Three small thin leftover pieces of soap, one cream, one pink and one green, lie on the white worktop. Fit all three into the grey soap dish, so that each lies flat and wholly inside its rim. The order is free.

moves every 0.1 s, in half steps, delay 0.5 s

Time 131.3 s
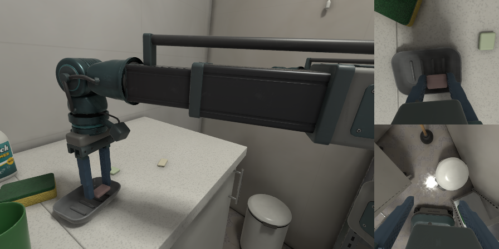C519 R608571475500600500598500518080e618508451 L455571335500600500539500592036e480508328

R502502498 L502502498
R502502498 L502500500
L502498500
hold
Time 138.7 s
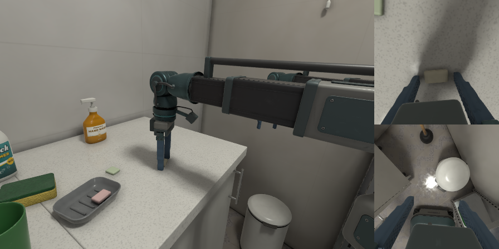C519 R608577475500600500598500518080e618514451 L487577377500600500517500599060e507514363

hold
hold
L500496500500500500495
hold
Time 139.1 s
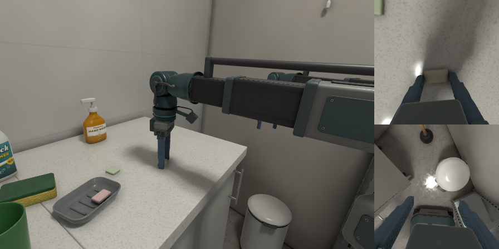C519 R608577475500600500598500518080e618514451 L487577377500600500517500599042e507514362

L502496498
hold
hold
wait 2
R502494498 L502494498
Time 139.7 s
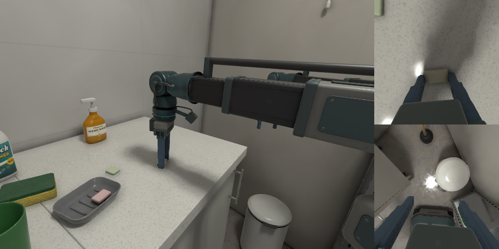C519 R608577475500600500598500518080e618514451 L487577377500600500517500599041e507514363

R502482498e500486500 L502482498e500486500
R502468498e500472500 L502468498e500472500
R502458498e500462500 L502458498e498462502
R502462498e500466500 L502462500e498466502
R502476500e500480502 L502476500e498480502
R502492500
hold
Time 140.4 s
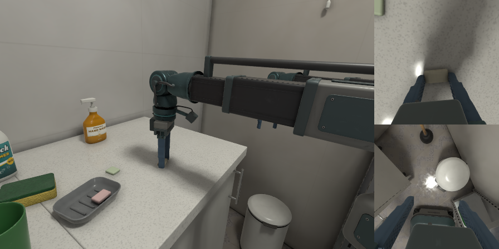C519 R608576475500600500598500518080e618513451 L487576377500600500517500599041e507513362

hold
hold
L480496472500504500500
L456496447500508500500
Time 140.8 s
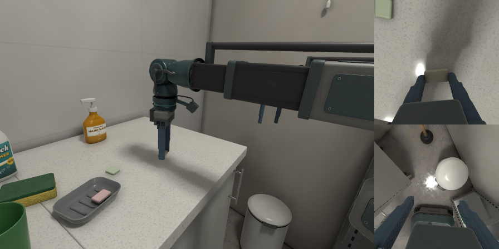C519 R608569475500600500598500518080e618506451 L487569377500600500517500599041e507506363

L437498427500512500500
L430496419500514500500
L424496414500514500500
L424496412500512502500
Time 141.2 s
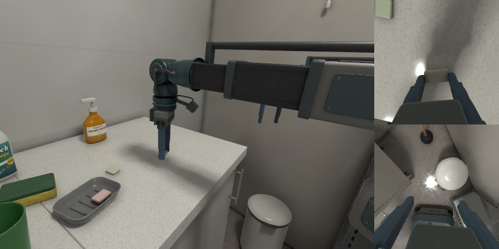C519 R608569475500600500598500518080e618506451 L487569377500600500517500599041e507506363

L426496412500512502500
L428496414500514502500
L435496425498512500500
L448496438498510500500
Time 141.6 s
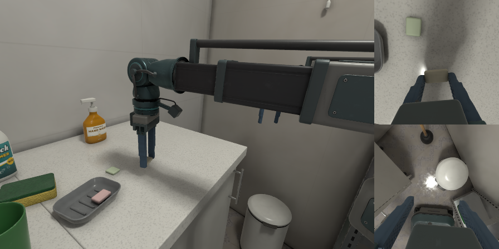C519 R608569475500600500598500518080e619506451 L474569363501600500525500597041e496506351

L473496464
L493496487500502502500
hold
hold
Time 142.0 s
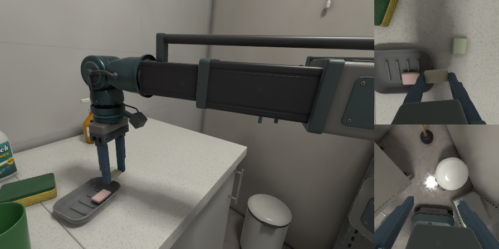C519 R608569475500600500598500518080e619506451 L458569345500600501534499594041e482506336

L502496498
hold
hold
R502498498
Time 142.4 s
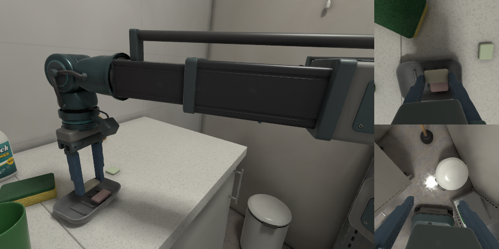C519 R608569475500600500598500518080e619506451 L450569337500600500539500592041e475506330

R502500498 L502500498
R502502498 L502502498
R502504498 L502504498
R502504498 L502504500
R502506498 L502504500
R502506498 L504504498
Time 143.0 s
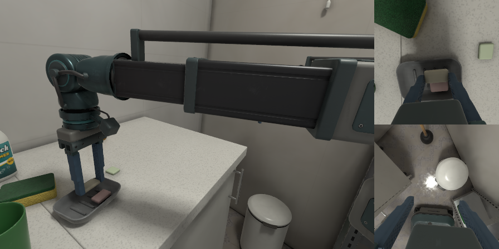C519 R608569475500600500598500518080e618506451 L450569337500600500539500592041e475506330

R502506498 L504506498
R502506498 L502504498
R502506498 L502504498
R502504498 L502504498
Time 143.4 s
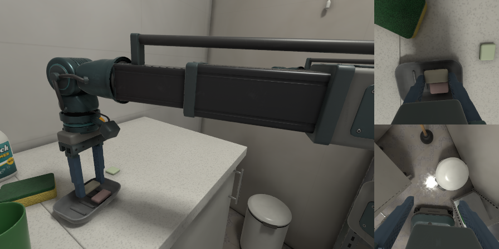C519 R608571475500600500598500518080e618508451 L450571337500600500539500592041e475508330

R504504498 L502502498
L502500498
R502500498 L502500498
hold
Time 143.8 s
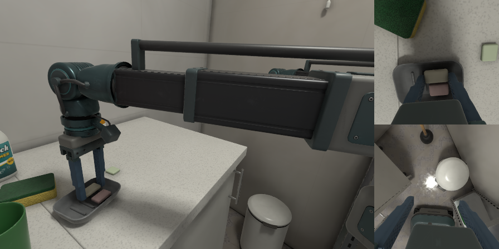C519 R607573475500600500598500518080e618510451 L450573337500600500539500592041e475510330

hold
hold
L502496498500500500510
L502496498500500500504
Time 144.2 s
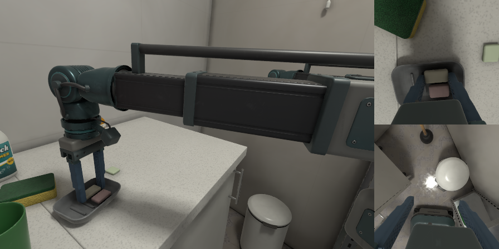C519 R608574475500600500598500518080e619511451 L450574337500600500539500592041e475511330

hold
hold
hold
hold
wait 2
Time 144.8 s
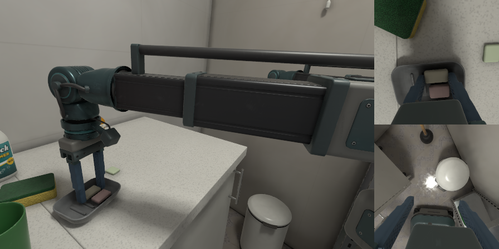C519 R608574475500600500598500518080e618511451 L450574337500600500539500592042e475511330

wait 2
R502494500 L502492498
R502484500e500486500 L502482498e500486500
R504472498e500476500 L502472498e500476500
R504468498e502472498 L504468498e502472500
R502478498e500482500 L504478498e502482500
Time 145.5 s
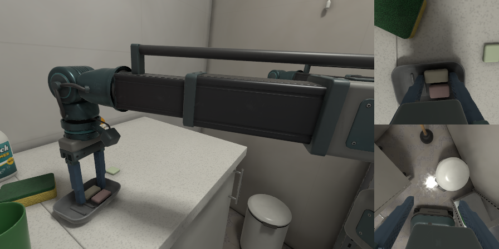C519 R608574475500600500598500518080e618511451 L450574337500600500539500592045e475511330

L502490500
hold
hold
hold
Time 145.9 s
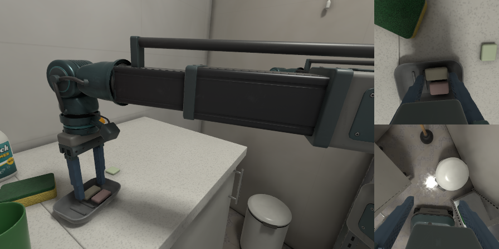C519 R608571475500600500598500518080e618509451 L450571337500600500539500592045e475509330

L504496524
L506496555500502500500
L508496585500504500500
L509496599500506500500
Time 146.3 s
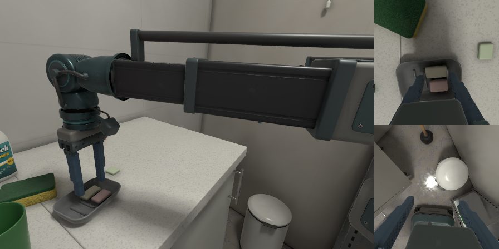C519 R608569475500600500598500518080e618506451 L450569337500600500539500592045e475506330

L507496591
L507496569502504500500
L505496536
hold
hold
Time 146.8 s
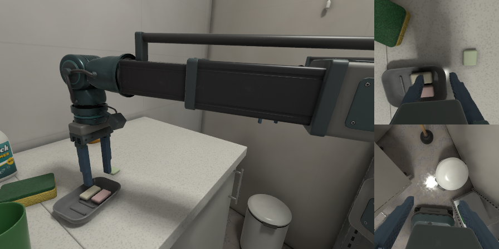C519 R608569475500600500598500518080e618506451 L451569348500600500540500592045e475506339

hold
hold
hold
R502498498 L502498498
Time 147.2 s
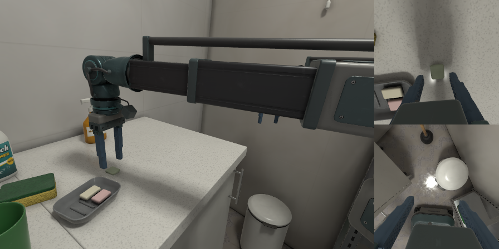C519 R607569475500600500598500519080e618506451 L452569363500600500543500590045e475506352

R502500498 L502500498
R502502498 L502502498
R502504498 L502502498
R502504498 L502504498
R502506498 L502504500
R502506500 L502506500
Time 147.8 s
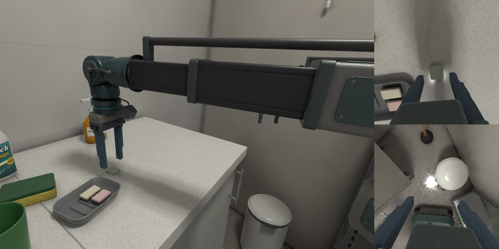C519 R608569475500600500598500518080e618506451 L452570363500600500543500590045e475506352

R502506500 L502506498
R502506498 L502506498
R502506498 L502506498
R502506498 L502506498
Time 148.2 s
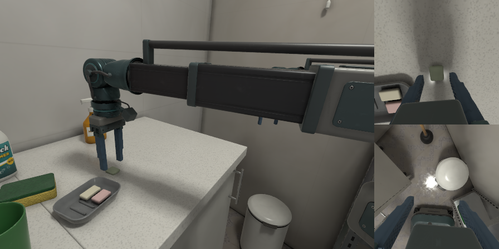C519 R608571475500600500598500518080e618508451 L452571363500600500543500590045e475508352

R502506498 L502504498
R502504498 L502504498
R502504498 L502504498
R502504500 L502504500
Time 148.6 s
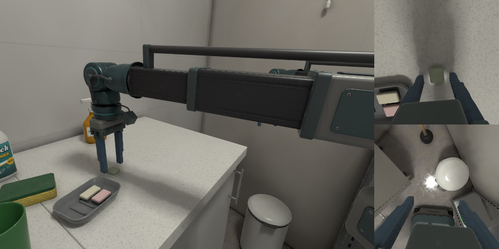C519 R608573475500600500598500518080e618510451 L452573363500600500543500590045e475510352

R502502500 L502502500
R502502498 L502500498
L502500498
hold
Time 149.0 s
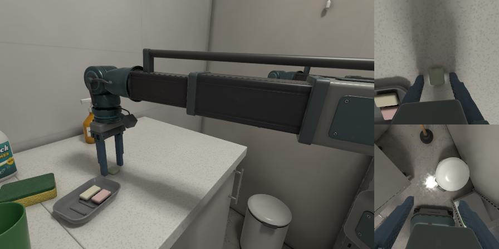C519 R608575475500600500598500518080e619512451 L452575363500600500543500590045e475512352

hold
hold
L502496498500500500478
hold
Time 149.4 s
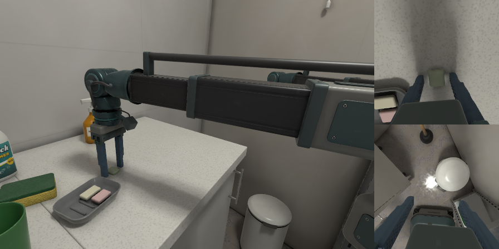C519 R608576475500600500598500518080e619513451 L452576363500600500543500590045e475513352

hold
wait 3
L502496498500500502494
hold
hold
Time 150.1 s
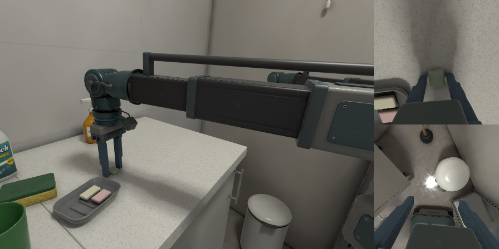C519 R608576475500600500598500518080e618514451 L452577363501600500543500590028e475514352

hold
R502490500e500494500 L502490500e498494502
R502476500e500480500 L502476500e498480502
R502462498e500466500 L502462498e498466502
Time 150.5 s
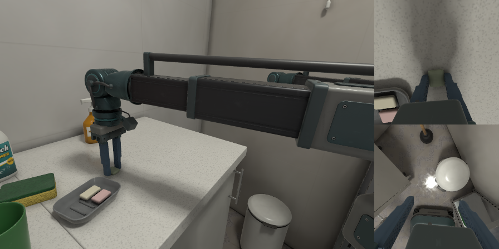C519 R608576475500600500598500518080e618514451 L452577363500600500543500590027e475514352

R502458498e500462500 L502458498e498462500
R502468498e500472500 L502468498e498472500
hold
hold
hold
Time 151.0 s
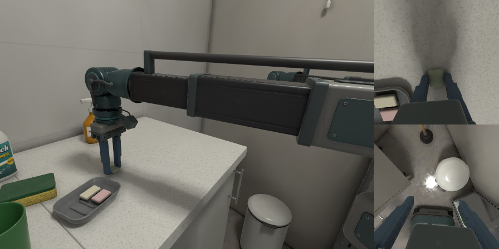C519 R608575475500600500598500518080e618512451 L452575363500600500543500590027e475512352

L502496498
hold
L502494496500504500500
L501496488500514500500
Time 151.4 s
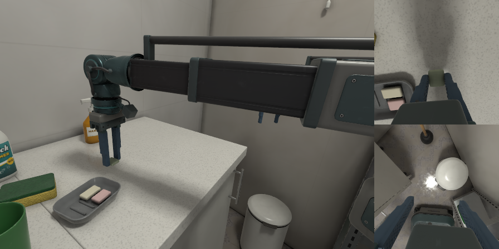C519 R608569475500600500598500518080e618506451 L452569363500600500543500590027e475506352

L500494476500528500500
L499494462500542500500
L498494452500552500500
L498496450500558500500
L498496450500558500500
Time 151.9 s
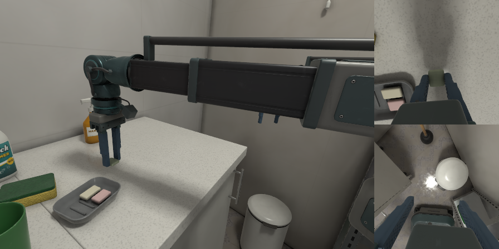C519 R608569475500600500598500518080e619506451 L452569363500600500543500590027e475506352

L498496452500558500500
L498496452500558502500
L500496452500560502500
L500496450500558500500
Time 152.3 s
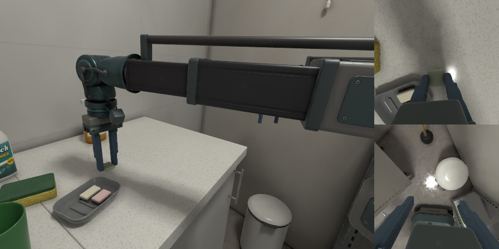C519 R608569475500600500598500518080e618506451 L452569357500600500564500577027e475506346

L498496450500558500500
L498496450500558500500
L498496452500558502500
L497496454500554502500
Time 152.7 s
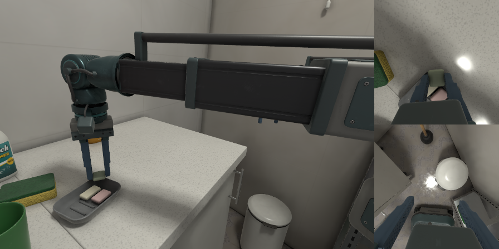C519 R608569475500600500598500518080e619506451 L451569345500600500592500538027e474506337

L499496462498544500500
L500496474498532500500
L501496488500516500500
hold
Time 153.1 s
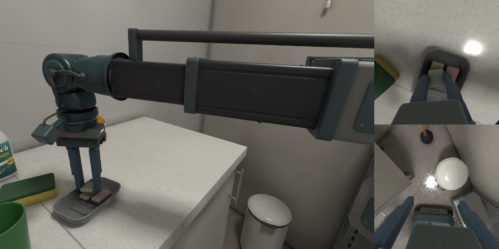C519 R608569475500600500598500518080e618506451 L450569336500600500600500501027e474506328

hold
hold
hold
L504496498
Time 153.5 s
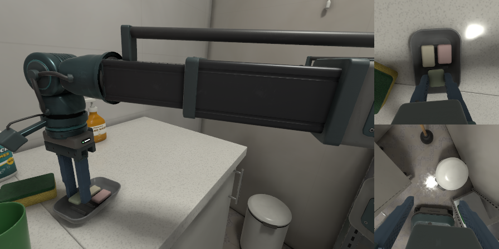C519 R608569475500600500598500518080e618506451 L449569327500600500593500463027e474506322

hold
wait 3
R502498498
R502500498 L502500500
R502502498 L502502500
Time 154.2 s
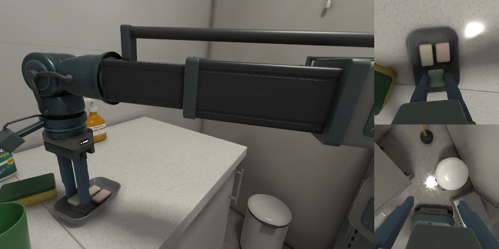C519 R608569475500600500598500518080e618506451 L449569327500600500592500461027e474506321

R502504498 L502504498
R502506498 L502504498
R502506498 L502506498
R502506498 L504506498
R502506498 L504504498
R502506498 L502504498
R502506498 L502504498
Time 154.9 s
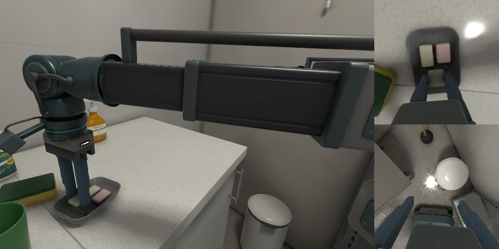C519 R608570475500600500598500518080e618507451 L449570327500600500592500461027e474507321

R502504498 L502504498
R504502500 L502502498
R504500500
R502500498 L502498498
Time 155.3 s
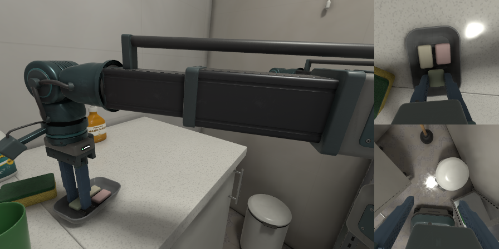C519 R608572475500600500598500518080e618509451 L449572327500600500592500461027e474509321

hold
R502498498
hold
hold
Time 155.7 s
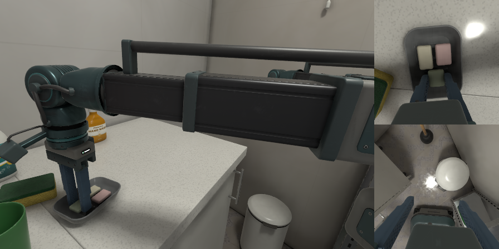C519 R608574475500600500598500518080e618511451 L449574327500600500592500461027e474511321

L502496500500500500510
L502496500500500500504
hold
hold
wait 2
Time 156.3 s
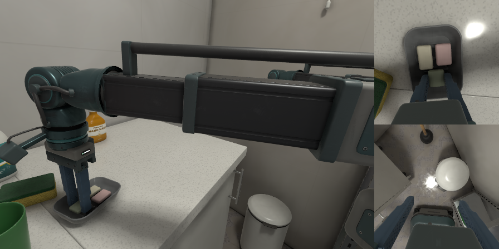C519 R608574475500600500598500518080e618511451 L449574327500600500592500461027e474511321

hold
hold
R502494498 L502494498
R502482498e500486500 L502482498e502486498
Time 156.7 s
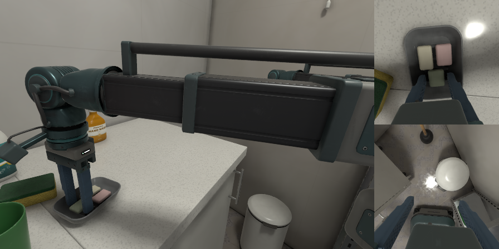C519 R608574475500600500598500518080e618511451 L449574327500600500592499461036e473511321

R502466498e500470500 L502466498e502470498
R502450498e500460500 L504450498e502460498
R502442498e500456500 L504440498e502456498
R502438498e500456500 L502438498e500456498
R502440498e500456500 L502438498e500456500
R502448498e500456500 L502446498e500456500
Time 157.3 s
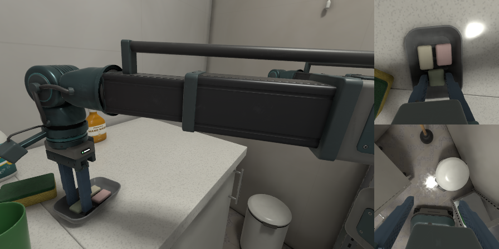C519 R608574475500600500598500518080e618510451 L449574327500600500592499461031e473510321

R502462498e500466500 L502462498e500466500
hold
hold
R502500500
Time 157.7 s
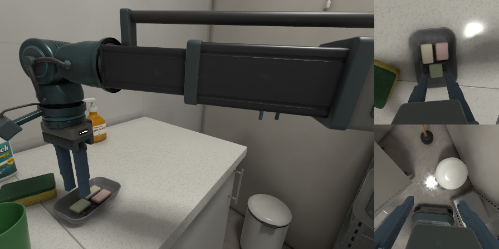C519 R608563475500600500598500518080e618500451 L449563327500600500592500461031e474500321

hold
hold
L531496492500500500540
L563496485500500500540
